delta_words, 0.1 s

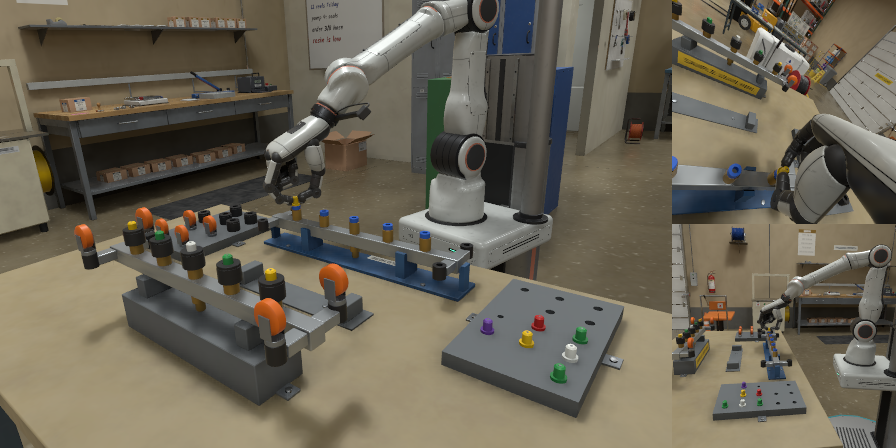R -106 302 995, -5 100 -3, -91 -6 -42, 2, tips 24 49 154, 26 80 156, 10 64 89, -14 60 80, -31 59 73. Base. Camera 402, -2 33 94, 100 5 0

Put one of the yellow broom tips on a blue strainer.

R down 2 tipaway 0 open 7t500494501i499507500m500499502r500500502l500499502 B500500500
